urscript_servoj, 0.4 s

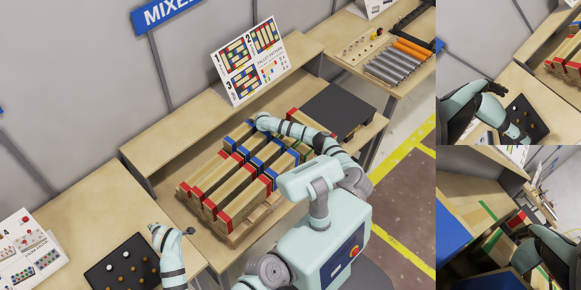R joints 65 45 -44 61 72 -123 147, 631 -399 153, 0 0 -100, 8 -100 0, 69, tips 13 -1 105, 18 80 105, 4 80 105. L joints 136 122 -90 122 131 -100 60, 396 399 495, 0 0 -100, -100 0 0, 81, tips 13 10 103, 18 -89 104, 3 -90 105. Torso joints 180. Base. Camera -177 523 1674, 50 -35 -80, -67 -74 -9
servoj([1.1376, 0.7927, -0.7597, 1.0625, 1.2645, -2.1524, 2.5655]) # right
rq_move(37) # right
set_thumb([0.013, -0.001, 0.105]) # right
set_index([0.018, 0.080, 0.105]) # right
set_middle([0.004, 0.080, 0.105]) # right
servoj([2.3824, 2.1271, -1.5682, 2.1285, 2.2790, -1.7522, 1.0547]) # left
rq_move(0) # left
set_thumb([0.013, 0.010, 0.103]) # left
set_index([0.018, -0.089, 0.104]) # left
set_middle([0.003, -0.090, 0.105]) # left
set_torso([0.180])
set_base([0.000, 0.000, 0.0000])

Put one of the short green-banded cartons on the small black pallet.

servoj([1.1358, 0.7946, -0.7594, 1.0662, 1.2644, -2.1520, 2.5670]) # right
rq_move(93) # right
set_thumb([0.013, 0.009, 0.104]) # right
set_index([0.018, 0.068, 0.105]) # right
set_middle([0.004, 0.069, 0.105]) # right
set_base([0.000, 0.000, 0.0001])
